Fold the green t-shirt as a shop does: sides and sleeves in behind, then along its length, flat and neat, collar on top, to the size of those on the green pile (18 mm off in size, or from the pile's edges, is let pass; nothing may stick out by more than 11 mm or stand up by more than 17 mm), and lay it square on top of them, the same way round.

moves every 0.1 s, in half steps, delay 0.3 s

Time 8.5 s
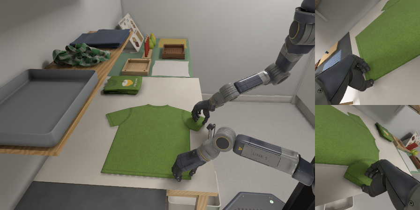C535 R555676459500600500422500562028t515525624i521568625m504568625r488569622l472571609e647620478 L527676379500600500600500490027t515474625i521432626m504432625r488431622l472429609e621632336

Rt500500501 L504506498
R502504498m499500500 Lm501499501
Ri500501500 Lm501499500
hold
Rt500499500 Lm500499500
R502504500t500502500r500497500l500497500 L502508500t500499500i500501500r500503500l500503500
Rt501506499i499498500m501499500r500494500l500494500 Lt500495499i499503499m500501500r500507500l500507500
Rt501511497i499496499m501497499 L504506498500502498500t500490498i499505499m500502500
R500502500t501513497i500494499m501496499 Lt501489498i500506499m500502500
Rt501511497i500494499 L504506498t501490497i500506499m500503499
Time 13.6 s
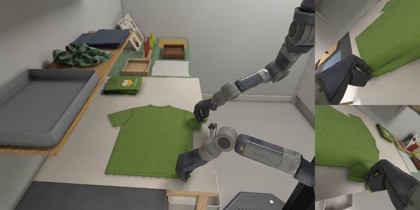C535 R557675459500600500420500560000t511548620i517558625m503559625r488553622l472555609e647618481 L529675379500600500599500490000t517456622i522442625m505445624r488449622l472446609e622632335

R522494496500494500500e504476526 L522496498
R522496496498496500500e502476524 L522498498
R524496496498496498500e502476524 L524498496
R524496496500496498500e502478522 L524496496t503467480
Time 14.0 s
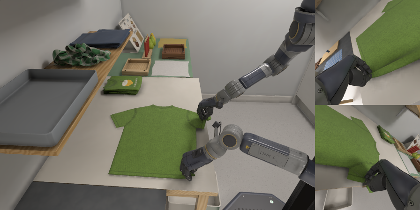C535 R561673458500600500417500556000t511548620i517558625m503559625r488553622l472555609e648613487 L533673378501600500600499491000t517456623i522442626m505445624r488449622l472447609e625632334

R524496496500496500500e502476522 L526498496
R526496496500496500500e502474522 L526498496
R528496496500494500500e502472522 L526498494
R528496496e500474520 L526498496
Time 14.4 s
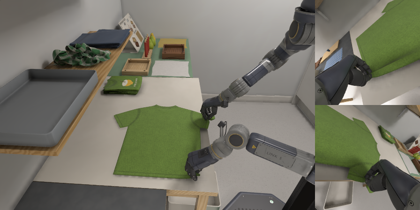C535 R566672458501600499416501554000t511548620i517558625m503559625r488553622l472555609e648608492 L538673378501600500600499491000t517456623i522442626m505445624r488449622l472447609e629632332

R526496494500496500500e500476518 L528500496
R528498494500496500500e500476518 L528498496
R528498496500494500500e496472520 L528498494
R530498496e498472518 L528498496
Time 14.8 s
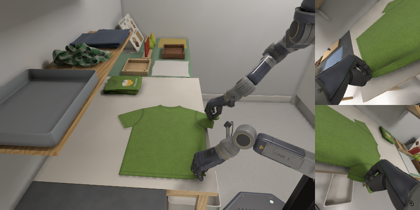C535 R571671457501600499414501551000t511548620i517558625m503559625r488553622l472555609e649602497 L544673377501600500600499491000t517456623i522442626m505445624r488449622l472447609e633632330

R528496496500496500500e524488502 L530500496
R520496498500496500500e538504489 L532500496
L524500496
L512498496
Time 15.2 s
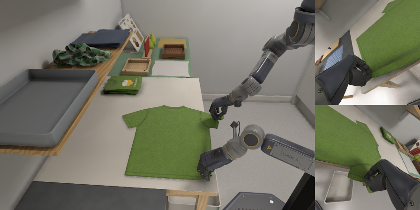C535 R577671456501600500412501548000t511548620i517558625m503559625r488553622l472555609e649596501 L549672377501600500600499491000t517456623i522442626m505445624r488449622l472447609e638631327

hold
hold
hold
hold
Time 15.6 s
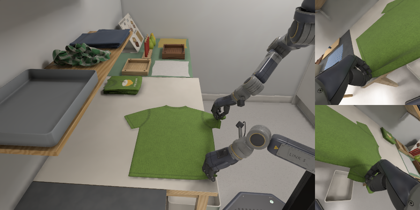C535 R579671456501600499412501547000t511548620i517558625m503559625r488553622l472555609e654597500 L553672376501600500600499491000t517456623i522442626m505445624r488449622l472447609e641631325

hold
hold
R506498498500500498500e494494506 L504500498500500498500
R512498498498498496500e486482514 L510500498498500496500
R518500498496498492500e482476518 L514498498498500494500
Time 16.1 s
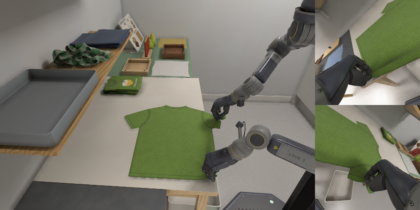C535 R579671456501600499412501547000t511548620i517558625m503559625r488553622l472555609e654597500 L553672376501600500600499491000t517456623i522442626m505445624r488449622l472447609e641631325

R520500498494498488500e480472520 L518498498500500490500
R522496498492496484500 L520496496500500488500
R522496496492494482500 L522496496498500486500
R518496496492496482500 L520496496498500486500
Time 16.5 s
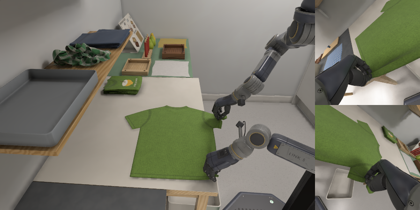C535 R581671456504600498411505546000t511548620i517558625m503559625r488553622l472555609e651594502 L555673376504600499599496491000t517456623i522442626m505445624r488449622l472447609e641631325

R516494498492496482500 L516496498498500484500
R512494500492496482500 L512496496498500484500
R508494500492496484500e488484508 L508494498498500486500
R504494498494494488500e492488506 L504494498498502488500
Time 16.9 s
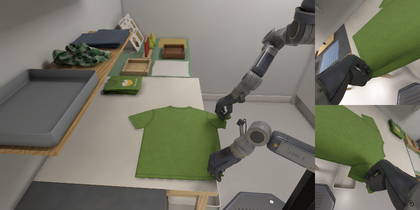C535 R586670456517598493412518543000t511548620i517558625m503559625r488553622l472555609e648588506 L560672376514599499599486491000t517456623i522442626m505445624r488449622l472447609e640631326

R502490498496494490500 L502492498500500490500
R498484500498494494500 L500490498500500494500
R492478500 L498490498
R488472498500494500500 L494486500500500498500
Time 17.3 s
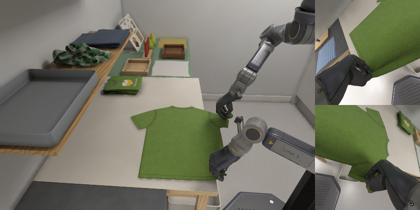C535 R588669456530595488413532538000t511548620i517558625m503559625r488553622l472555609e644583508 L562671376525597497596475490000t517456623i522442626m505445624r488449622l472447609e635632329

R486470498500494500500 L492484500500500496500
R484468500500494500500 L492486498
R482466500500494500500 L492486498500500498500
R482468502500494502500 L492486500500500498500
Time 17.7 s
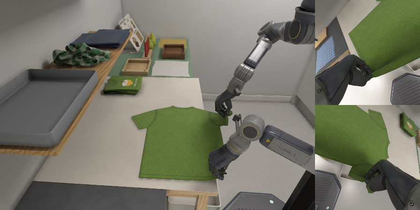C535 R586665456532594488412534534000t511548620i517558625m503559625r488553622l472555609e642580509 L561668376527596497596473491000t517456623i522442626m505445624r488449622l472447609e633632330

R482472500500494502500 L490486500500500498500
R482476500500494500500 L490490498500500498500
R480480500500492498500 L492492500500500498500
R480482502500490498500 L492492500500500496500
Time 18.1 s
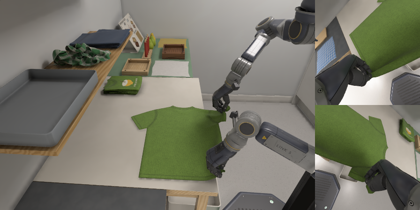C535 R582658456532594489411534531000t511548620i517558625m503559625r488553622l472555609e639576511 L559665376529596497595470491000t517456623i522442626m505445624r488449622l472447609e630632331

R480484500500490500500 L490494498
R478484500500490500500 L490494498500500498500
R476484500500490500500e474480502 L492494500
R476484500500490500500 L490494500500500498500
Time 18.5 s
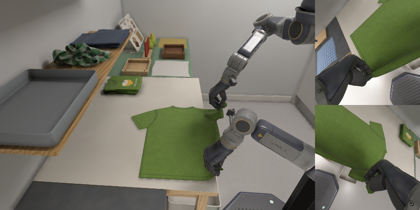C535 R577653457533594492409534524000t511548620i517558625m503559625r488553622l472555609e633571512 L556663376532595497594468491000t517456623i522442626m505445624r488449622l472447609e625632334

R476484502500490498500 L488494500500500498500
R474486500500490498500 L488494500500500498500
R472488500500490500500 L490494498500500498500
R472488500500490500500 L488494498500500498500
